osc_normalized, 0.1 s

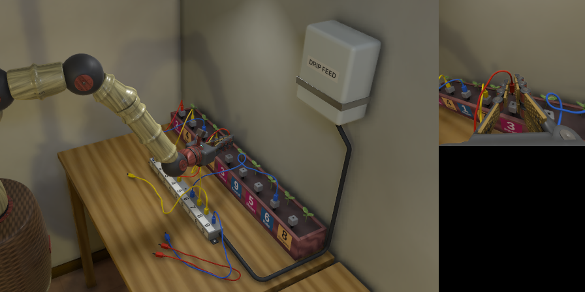R 849 138 201, 83 54 -15, 55 -84 1, 11. Base. Camera 345 -1210 1141, 28 78 -56, 95 -31 3

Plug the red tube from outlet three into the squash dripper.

[0.001, 0.000, -0.051, 0.000, 0.000, 0.000, 0.99, 0.000, 0.000, 0.000]
